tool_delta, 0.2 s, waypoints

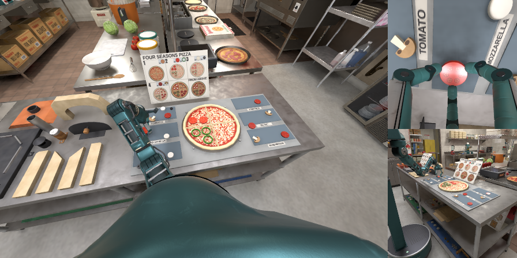R -277 600 422, 0 100 0, -20 0 -98, 46, tips 0 -30 152, 29 17 152, -26 15 152. Base. Head -10 55. Camera 650, 0 82 57, 100 0 0

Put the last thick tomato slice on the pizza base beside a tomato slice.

R500500487500500500485t500505498i495497498m504497499 B500500500 E500500
